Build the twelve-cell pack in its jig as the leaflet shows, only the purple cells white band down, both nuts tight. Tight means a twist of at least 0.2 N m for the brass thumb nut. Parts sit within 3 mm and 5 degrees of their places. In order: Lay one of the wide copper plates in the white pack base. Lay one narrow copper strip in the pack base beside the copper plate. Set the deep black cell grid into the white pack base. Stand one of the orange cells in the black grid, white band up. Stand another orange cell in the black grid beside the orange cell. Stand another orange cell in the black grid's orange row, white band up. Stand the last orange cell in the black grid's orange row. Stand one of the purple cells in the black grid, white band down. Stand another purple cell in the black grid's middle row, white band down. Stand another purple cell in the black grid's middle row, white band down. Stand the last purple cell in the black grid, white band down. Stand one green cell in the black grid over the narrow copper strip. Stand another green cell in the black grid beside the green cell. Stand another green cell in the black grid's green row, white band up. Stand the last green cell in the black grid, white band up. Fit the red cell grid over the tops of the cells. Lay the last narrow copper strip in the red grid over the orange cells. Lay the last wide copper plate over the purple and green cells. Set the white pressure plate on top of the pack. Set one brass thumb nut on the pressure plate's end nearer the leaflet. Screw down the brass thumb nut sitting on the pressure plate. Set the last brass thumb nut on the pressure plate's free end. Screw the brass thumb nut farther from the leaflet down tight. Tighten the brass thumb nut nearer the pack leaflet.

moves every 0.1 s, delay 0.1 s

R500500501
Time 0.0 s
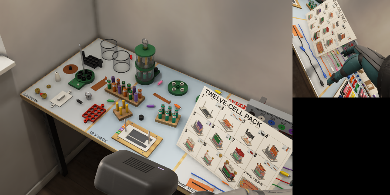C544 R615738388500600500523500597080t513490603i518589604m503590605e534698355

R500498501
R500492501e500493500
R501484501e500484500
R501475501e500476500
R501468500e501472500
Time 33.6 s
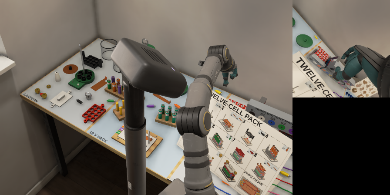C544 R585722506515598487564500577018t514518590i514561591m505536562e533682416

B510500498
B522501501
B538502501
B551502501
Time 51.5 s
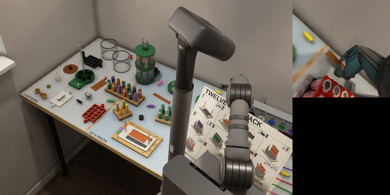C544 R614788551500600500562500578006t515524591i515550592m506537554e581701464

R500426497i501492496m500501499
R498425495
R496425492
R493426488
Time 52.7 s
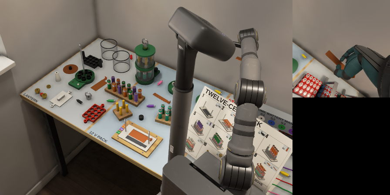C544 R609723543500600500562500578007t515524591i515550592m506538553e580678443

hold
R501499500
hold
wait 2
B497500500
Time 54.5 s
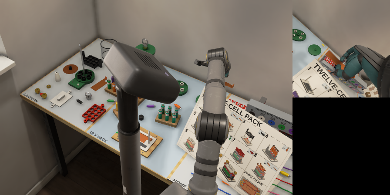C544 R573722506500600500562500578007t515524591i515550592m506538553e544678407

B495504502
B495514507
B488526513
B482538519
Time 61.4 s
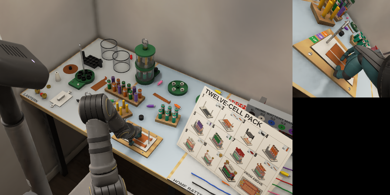C544 R487798492503600497557501582012t514521591i515554592m506538553e460684432

Ri500501500m500499505
Rt500501500m500500505
Rm500500505
Rm500500505
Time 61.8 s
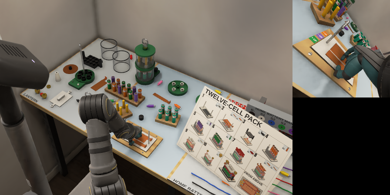C544 R487798492503600497557501582011t514522591i514556592m506537557e460684432

Ri500500499
hold
R502500500m500500501
R502500501t500500499
hold
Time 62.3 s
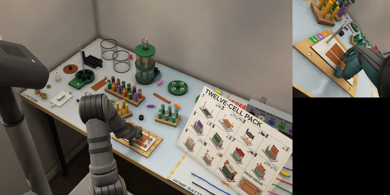C544 R487798492503600497557501582011t514523591i514556591m506537562e460684432

hold
R500500499
R498500495
R497499493
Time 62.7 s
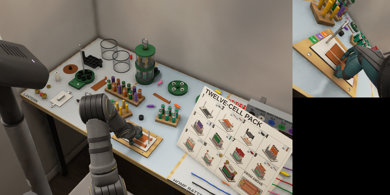C544 R488798493503600497557501582011t514523590i514556591m506537562e460684432

R497499494
R500499498
R502500503
R504497505
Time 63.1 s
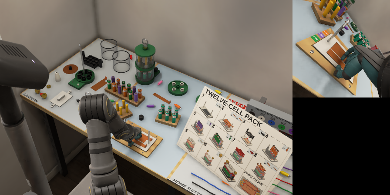C544 R487798491503600497557501582011t514523590i514556591m506537562e460683431

R504491504
R503484503
R504479504
R505476505
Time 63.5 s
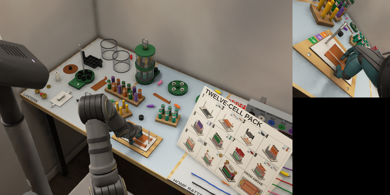C544 R488796492503600497557501582011t514523590i514556591m506537562e459683430

R507475509
R509475514
R510480514
hold
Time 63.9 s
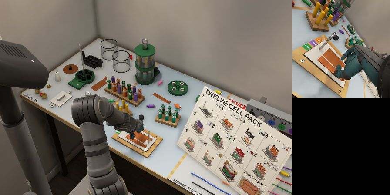C544 R489787495503600498557500582011t514523590i514556591m506537562e460680426

hold
hold
hold
hold
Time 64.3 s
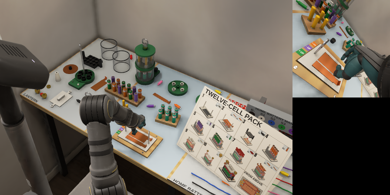C544 R491785497503600497557501582011t514523590i514556591m506537562e462679426

hold
R501488500
R501476500
R502464500
R501461499
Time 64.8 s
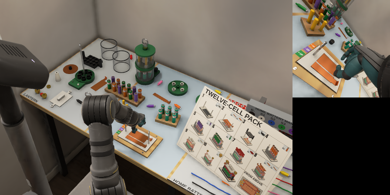C544 R491781497503600497557501582011t514523590i514556591m506537562e464678424

R501470499
hold
hold
hold
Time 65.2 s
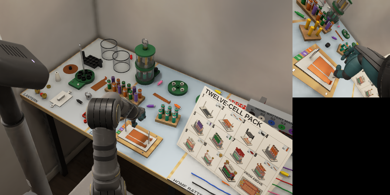C544 R491773497503600497557501582011t514523590i514556591m506537562e469673417

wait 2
Rt500500501i500501502
Rt501495507i499507509
Rt500483514i498520514
Rt500475513i498526511
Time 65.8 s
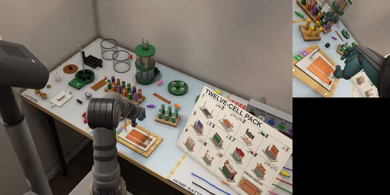C544 R491772497503600497557501582016t515520594i514561597m506537562e469673417

Rt500472506i500523503
Rt498481500i501514498
hold
hold
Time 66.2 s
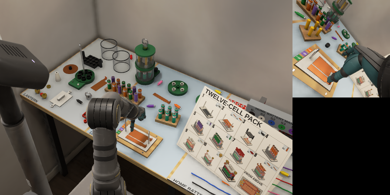C544 R491772497503600497557501582057t514492604i513585605m506537562e469673417

hold
Ri500503499
R501493500t500509501i500495500
R502480499500501501500t500515501i500489500
R503473497500505501500t500515501i500488500
R504478494500512500500t500512500
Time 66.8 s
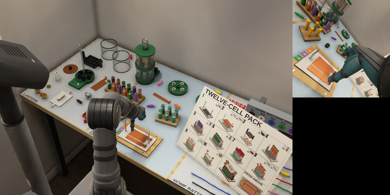C544 R491770497502600497557501582044t513500605i513578606m506537562e470672414

R504488493500518500500t500512500i500493499
R504496493500522500500t500513500i500489500
R505500493501524500500t500512500i500487500
R505501493501525500500t500509500i500488500
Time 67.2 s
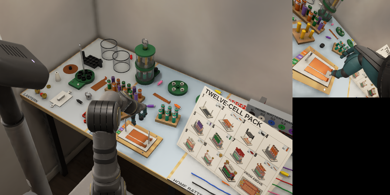C544 R492765495502600497569501572028t513512605i513569605m506537562e469672413

R505501493501525500500t500509500i500488500
R505500494500525500500i500492500
R505501493500525500500t500503499i500496499
R505501493500525500500t499500500i500499500
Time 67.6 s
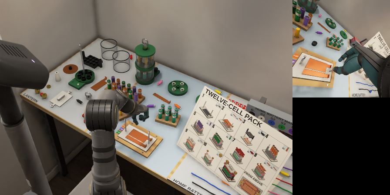C544 R493766493501600498588501548009t513524605i513554605m506537562e467673416

R505501493501525500500t500502500i500499500
R504501493501525500500t500503499i500497499
R504501494501525500500t500501500i500499500
R504501494500525500500t500501500
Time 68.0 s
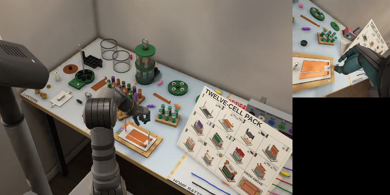C544 R495766491500600498597500523006t513526604i513552605m506537562e466675419

R505501493500525500500t500504499i500497499
R505501493500525500500t500501500i500500501
R505501493501525500500t500501500i500499500
R505501493500525500500t500504499i500496499m500500499
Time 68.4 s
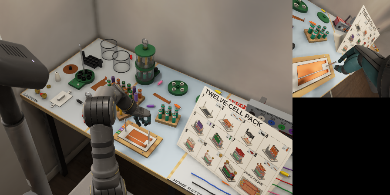C544 R496766489500600499600500499003t513528604i513551605m506537562e465676422

R504501493500525500500t500499501i500499500m500500501
R504501494500525500500t500502499i500496499m499500500
R504501494501525500500t500498501i500502501m500500501
R505501493501525500500
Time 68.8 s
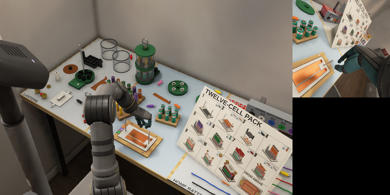C544 R497767487499600499596500472002t513528604i513549605m505537562e465679426

R505507493500523500500
R505519493500518500500
R504534494500513500500
R503548495
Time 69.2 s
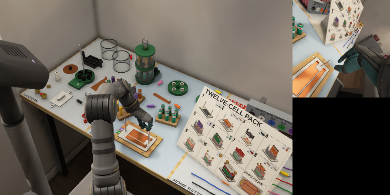C544 R498769485499600500586500448004t513527605i513551605m506537562e465681430

R502553497
R501549499
R501538499
R501523499
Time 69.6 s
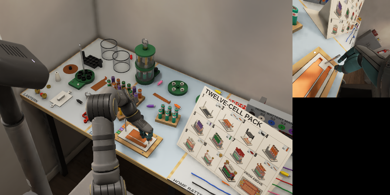C544 R499784484500600500582500443004t513527605i513551605m506537562e464688437

hold
hold
hold
hold
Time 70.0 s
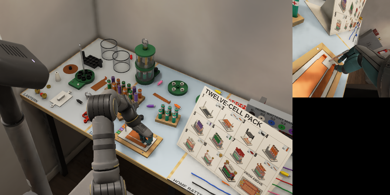C544 R499790484500600500582500443004t513527605i513551605m506537562e464691439

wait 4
R502507500
R502514500500500499500
R502514500
R502509500
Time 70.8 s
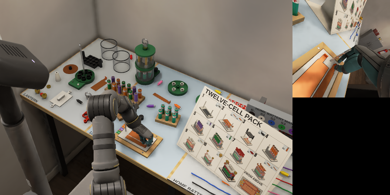C544 R499792484500600500582500443004t513527605i513551605m506537562e464692440

R501503500500500500500
hold
R501500499
hold
Rt500506500i500495500
hold
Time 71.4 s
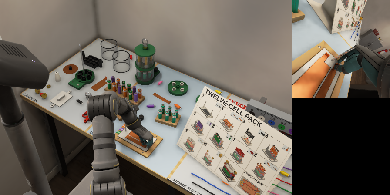C544 R499794484500600500582500443004t513527605i513551605m506537562e464693441

Rt500506500i501494500
Rt500506500i501494500
Rt500502499i500497499
Rt500506498i501494498m500500498
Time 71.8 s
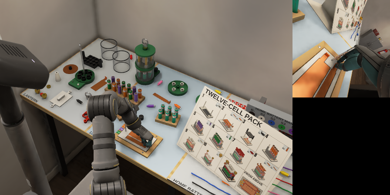C544 R499794484500600500582500443000t513533605i514546606m506537562e464693441

Ri501495498m500500497
Rt501510497i501495498
Rt501509498m500500497
Rm500500497
hold
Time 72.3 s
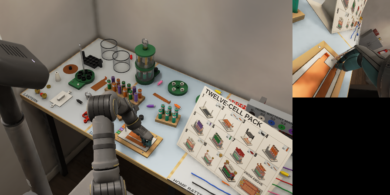C544 R499794484500600500582500443000t513532605i514543605m506537559e464693441

R502500499
R503500498
hold
Rt501509497m500500499
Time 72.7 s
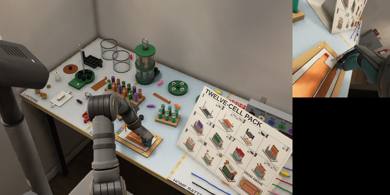C544 R500794484500600500582500443000t513532605i514543605m506537557e464693441

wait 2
R500500500t500505499i500498500
R499500501t500500501i500501500m500500501
Rt500499500
Rt500498499i500501500
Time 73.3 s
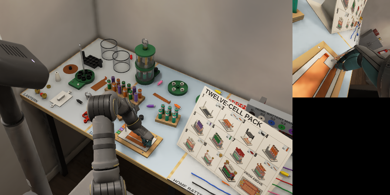C544 R499794484500600500582500443000t513531606i514544606m506537557e464693441

Rt500498499i500501500
R500499500t500497500i500502501
R500495500t500493499i499508500m500500502
R501491500t500496500i499507500m500500503
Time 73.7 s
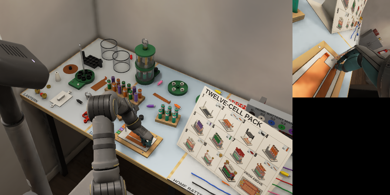C544 R499794484500600500582500443000t513529605i514546606m506537557e464693441

R501491500t500499499i499505499m500500504
Ri500502500m500500502
Rm500500502
Rt500501500
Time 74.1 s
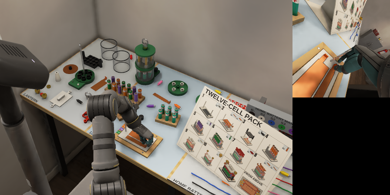C544 R499792484500600500582500443005t513527605i513552606m506537561e464692440

R501499499i500499500
hold
R501496499
R501491500
R498482502
R493473505
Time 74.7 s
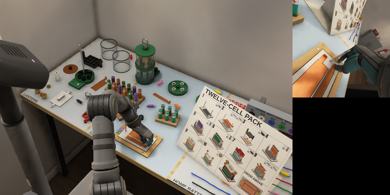C544 R499790484500600500582500443004t513527605i513551606m506537562e464691439

R485469511
R476471516
R476478516
R483487512
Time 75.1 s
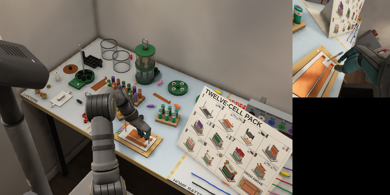C544 R495782487500600500582500443004t513527605i513551606m506537562e463688437

hold
R498498502
hold
hold
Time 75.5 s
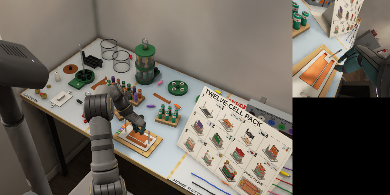C544 R491779490500600500582500443004t513527605i513551606m506537562e462689437

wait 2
R501489499
R501477499
R501467499
R501464500
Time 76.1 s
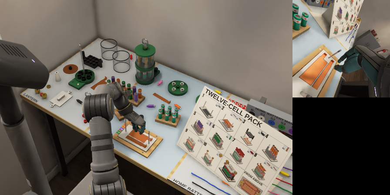C544 R491777490500600500582500443004t513527605i513551606m506537562e462688436

R501473500
R501484500
hold
hold
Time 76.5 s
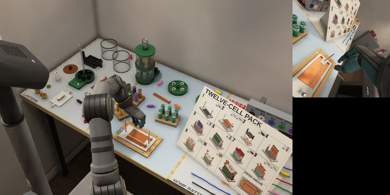C544 R491768490500600500582500443004t513527605i513551606m506537562e462684433

hold
hold
B500502500
B502507500
B504515500
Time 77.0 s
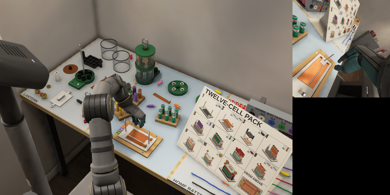C544 R491767490500600500582500443004t513527605i513551606m506537562e462684433

B506524500
B508532500
B510540500
B512547500
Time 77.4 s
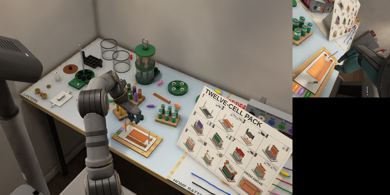C544 R485767496500600500582500443004t513527605i513551606m506537562e456684439

B513553500
B514558500
B515563499
B517567499
